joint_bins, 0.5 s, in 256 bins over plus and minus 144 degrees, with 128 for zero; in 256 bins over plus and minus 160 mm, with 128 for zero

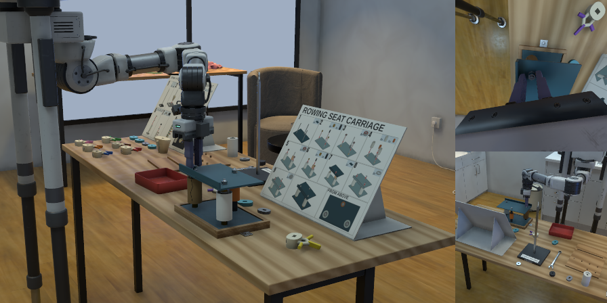R joints -5 96 92 126 87 85 132, 447 -329 143, 0 0 -100, 95 30 0, 20. Torso joints 602. Base. Camera -299 -1731 539, 51 83 -23, 85 -52 0

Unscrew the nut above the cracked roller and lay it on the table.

128 128 128 128 128 128 140 22 128 128 128 128
